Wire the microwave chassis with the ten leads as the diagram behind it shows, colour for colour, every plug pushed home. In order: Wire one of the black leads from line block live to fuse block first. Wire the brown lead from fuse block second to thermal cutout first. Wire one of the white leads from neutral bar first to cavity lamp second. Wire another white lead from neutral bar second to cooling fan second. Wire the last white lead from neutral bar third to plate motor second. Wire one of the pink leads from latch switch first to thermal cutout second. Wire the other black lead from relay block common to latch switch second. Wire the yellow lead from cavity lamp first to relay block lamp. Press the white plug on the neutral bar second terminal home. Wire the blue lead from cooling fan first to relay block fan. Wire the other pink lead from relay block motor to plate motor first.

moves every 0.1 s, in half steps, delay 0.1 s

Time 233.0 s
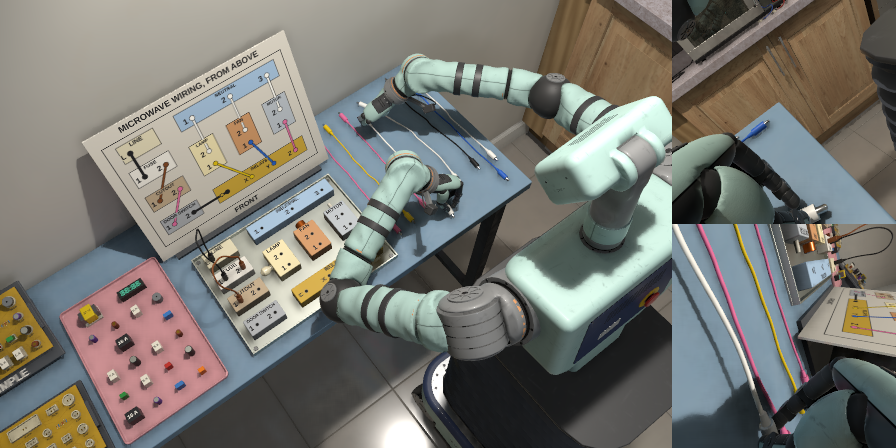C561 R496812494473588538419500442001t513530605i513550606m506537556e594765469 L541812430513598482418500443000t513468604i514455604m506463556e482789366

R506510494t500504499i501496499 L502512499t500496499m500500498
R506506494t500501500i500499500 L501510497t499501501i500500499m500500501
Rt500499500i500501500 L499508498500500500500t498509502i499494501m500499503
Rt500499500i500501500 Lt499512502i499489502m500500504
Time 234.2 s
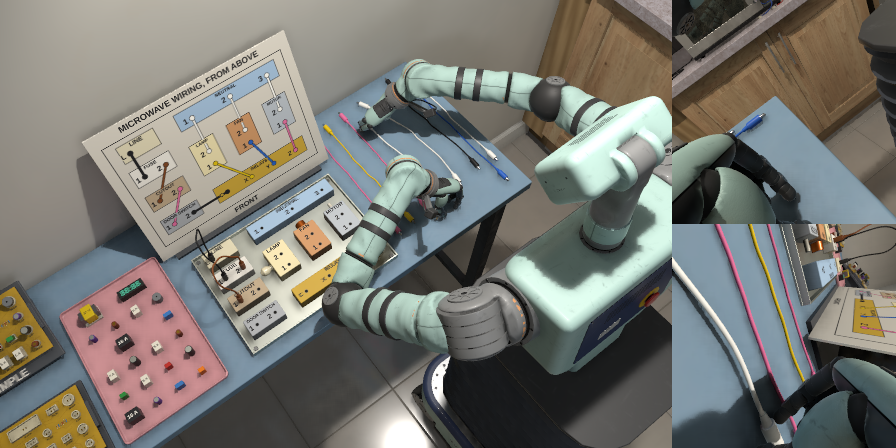C561 R496815493473588538419500442012t512522605i512557606m506536560e595767468 L541815430512598483419500442011t513478604i513444606m505463560e483791364

R506476494508500507500m500500502 L500476500495500496500
R508480493515500510500 L499478503492500493500e500492512
R510488490520500514500 L499484503489500493500m500501501
R510492490521500516500 L499488503488500491500
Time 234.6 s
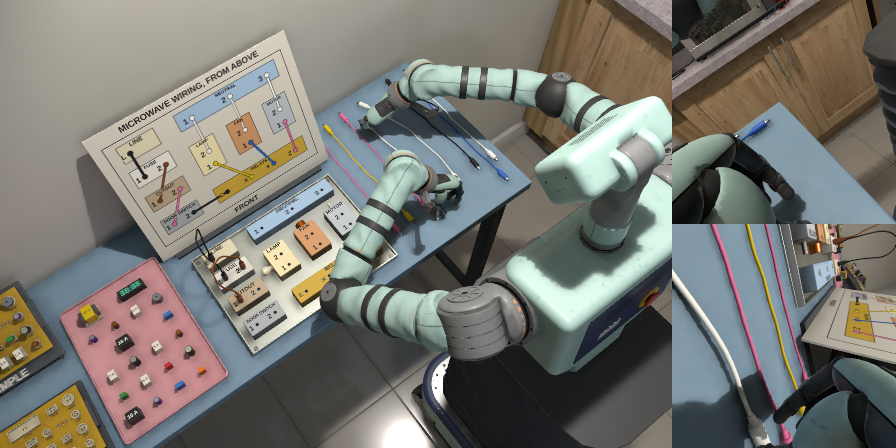C561 R497812493469584544419501442012t512522605i513557606m505536562e599767471 L541811431515597479419500442012t513478604i513444605m505462561e482788366

R510494490523500517500 L498488504485500490500
R509498488526500517500 L498490504485500490500
R507496489524500518500 L498492504487500489500
R504496491514498513500 L499494503492500493500
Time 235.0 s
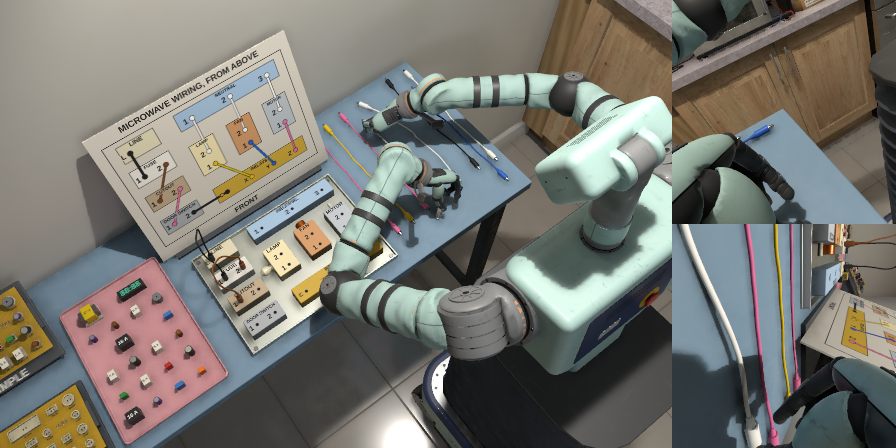C561 R499811491460571558418501442012t512522605i513557606m505536562e607771473 L541809431522592469419500442011t512478604i512444605m505463562e482786369

hold
hold
hold
R499508503500498500500
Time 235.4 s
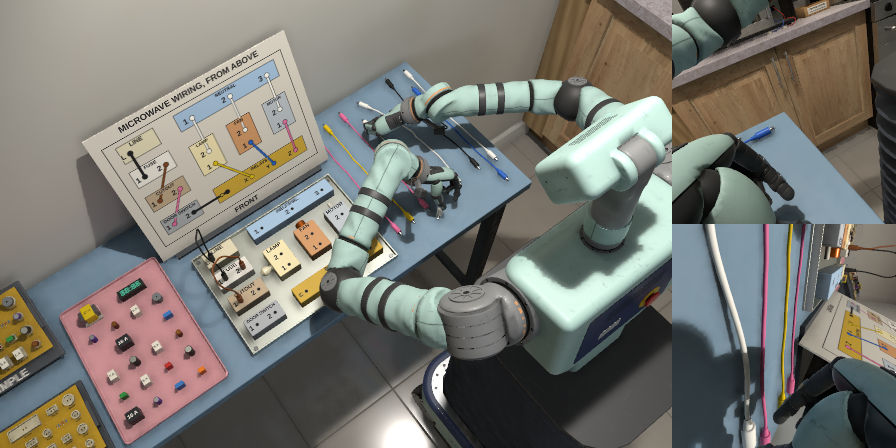C561 R499810491455565562419500441012t512522605i513557606m505536562e609773473 L541809432525590465419500442011t512478604i512444605m505463562e482785370

R498520508500494500500
R496524509500490500500
R496522509500490500500e482482501
R498510504e487486501
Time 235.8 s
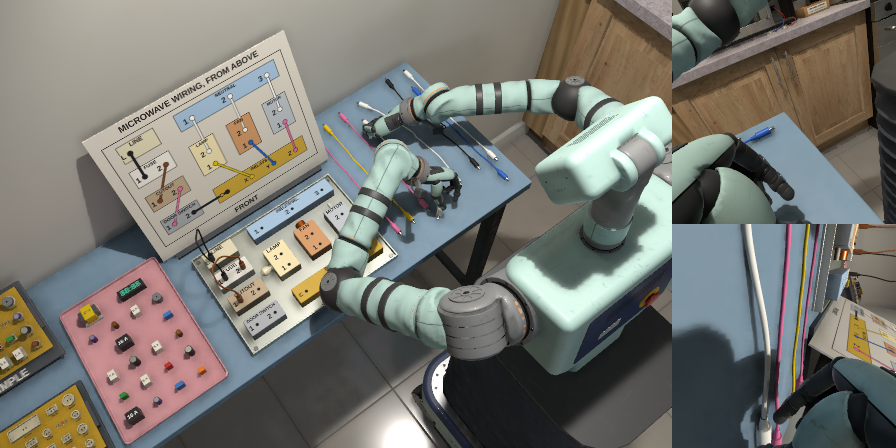C561 R498815492453565560422500438012t512522605i513557606m505536562e607772473 L541809432525590465419500442011t513478604i512444605m505463562e482786370

R502502499
hold
Rt502500499
Ri501499499
hold
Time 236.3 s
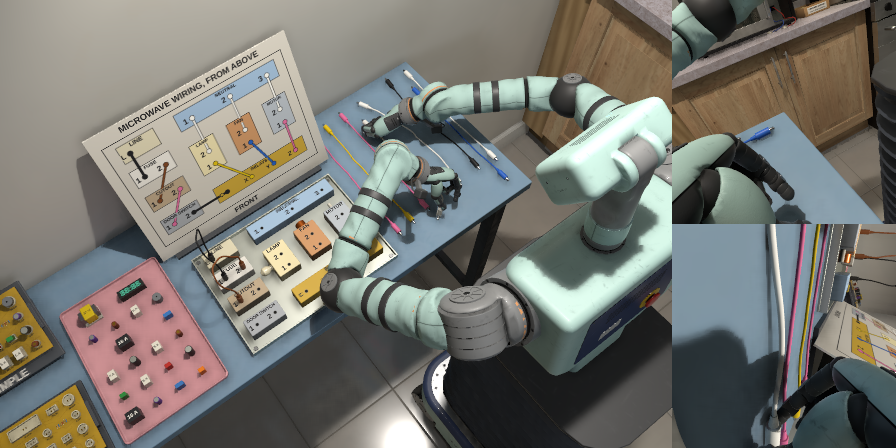C561 R497816493451564559423500436012t512522604i512557606m505536562e606771473 L541809432525590465419500442011t512478604i512444605m505463562e482786370

R504502495t502503500i501495500
Rt501504500i501496500
Ri501495500
Rt501504501i501493500
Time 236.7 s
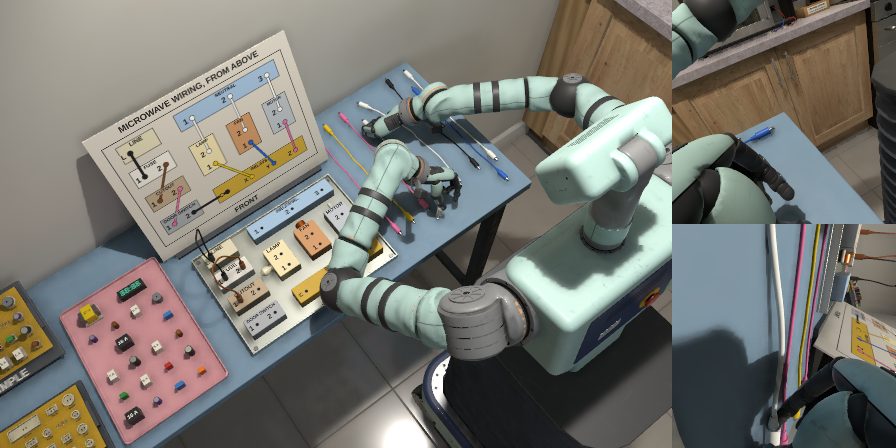C561 R497816493451564559423500436009t512524604i512556606m505536562e606771473 L541809432525590465419500442011t512478604i512444605m505463562e482786370

R503502498
Rt500504500i501492499
Rt501506500i502490499 L502498499
Rt501506500i502490499
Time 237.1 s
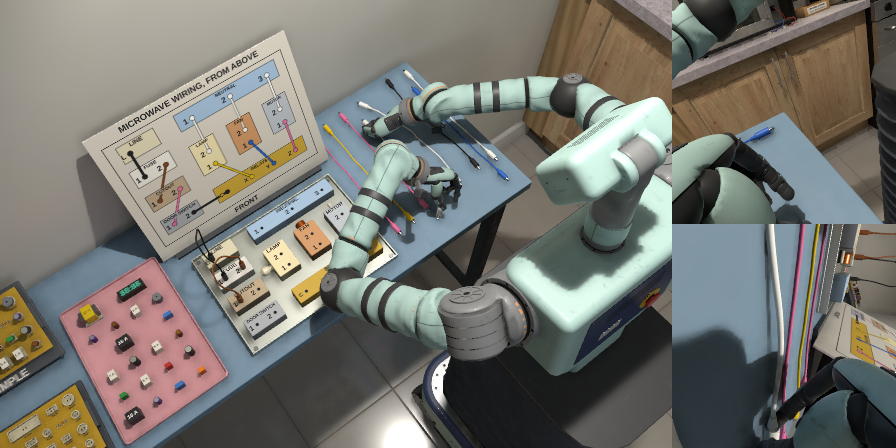C561 R497816493451564559423499436005t512527605i513553607m505536562e606771473 L541809432525590465419500442011t512478604i512444605m505463562e482786370

Rt500505500i501490499
Rt501504498i502491497
Rt502509496i503485495m500500498
Rt502516493i503481492m500500497
